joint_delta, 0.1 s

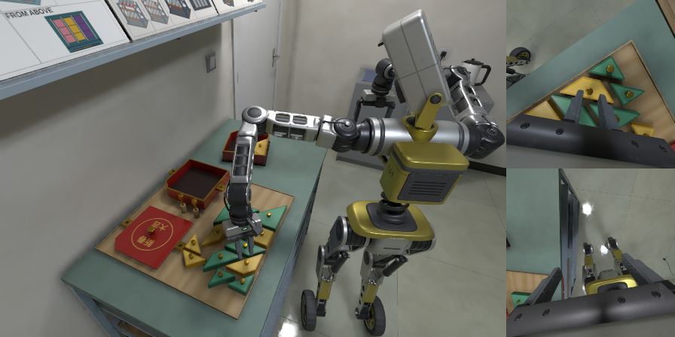R joints 110 5 -77 106 -67 98 -75, 274 52 1153, 0 0 -100, 0 -100 0, 110. L joints 110 78 88 101 81 58 29, -235 522 935, -25 -11 -96, -41 91 0, 27. Torso joints 457. Base. Camera -727 479 1664, 78 4 -62, 6 -100 2

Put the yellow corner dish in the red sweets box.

L517516530487503453504500 B500500500
